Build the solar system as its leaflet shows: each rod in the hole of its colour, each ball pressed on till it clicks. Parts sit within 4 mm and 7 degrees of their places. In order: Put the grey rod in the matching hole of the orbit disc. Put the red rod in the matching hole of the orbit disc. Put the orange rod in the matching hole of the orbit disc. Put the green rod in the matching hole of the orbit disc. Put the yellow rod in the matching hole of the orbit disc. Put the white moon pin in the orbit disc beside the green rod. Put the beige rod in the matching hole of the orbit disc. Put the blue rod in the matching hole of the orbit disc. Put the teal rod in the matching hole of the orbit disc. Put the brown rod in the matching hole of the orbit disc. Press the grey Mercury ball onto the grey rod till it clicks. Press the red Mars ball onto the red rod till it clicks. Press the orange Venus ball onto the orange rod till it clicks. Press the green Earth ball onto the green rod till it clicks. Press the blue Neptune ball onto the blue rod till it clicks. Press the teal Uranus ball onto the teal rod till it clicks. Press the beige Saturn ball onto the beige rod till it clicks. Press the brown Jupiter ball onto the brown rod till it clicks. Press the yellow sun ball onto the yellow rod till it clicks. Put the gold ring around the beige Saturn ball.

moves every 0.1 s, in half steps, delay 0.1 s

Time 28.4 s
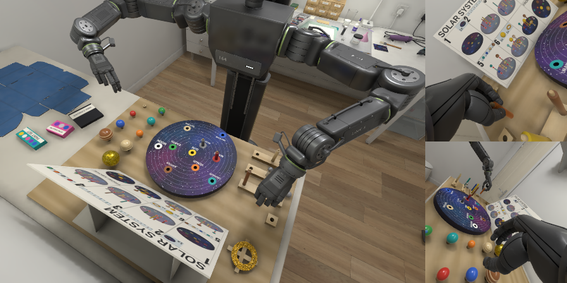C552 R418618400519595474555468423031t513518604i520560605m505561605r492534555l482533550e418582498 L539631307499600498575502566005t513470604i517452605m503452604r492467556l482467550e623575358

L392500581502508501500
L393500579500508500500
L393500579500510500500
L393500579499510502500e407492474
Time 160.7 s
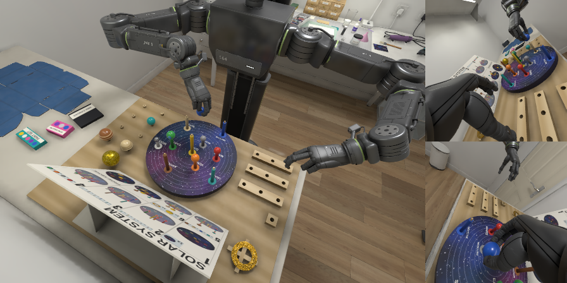C552 R500620379499600500560501420025t513520605i517557606m504557606r491534555l482533550e420585438 L568618323467595500595533500074t513504604i520418605m505417605r491466556l482467549e647581380

R612492493498484499500e568490405
R581516495
R547536500498494499500
R517534502
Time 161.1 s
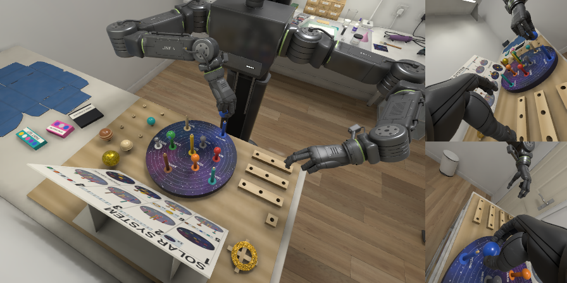C552 R518620377499600500566501425025t513520605i517557606m504557606r491534555l482533550e431584421 L568618323467595500595533500074t513504604i520418605m505417605r491466556l482467549e647581380

hold
hold
hold
R501500503
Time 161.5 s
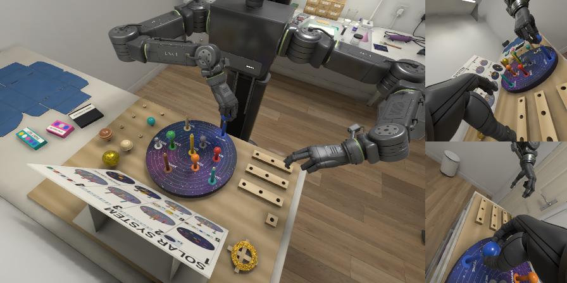C552 R519623377500600500567500425025t513520605i517557606m504557606r491534555l482533550e432586420 L568618323467595500595533499074t513504604i520418605m505417605r491466556l482467549e647581380

hold
R500506504
R500512504
R500516504
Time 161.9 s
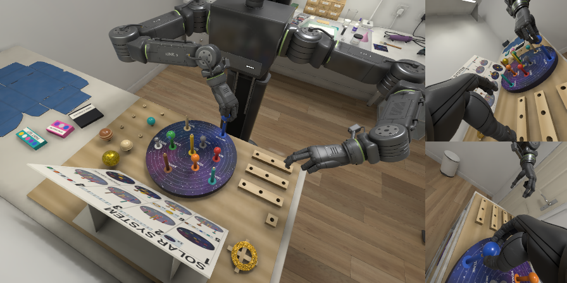C552 R519624377500600500567500425025t513520605i517557606m504557606r491534555l482533550e432587420 L568618323467595500595533500074t513504604i520418605m505417605r491466556l482467549e647581380

R501516503
R499514502
R499510502
R498506504
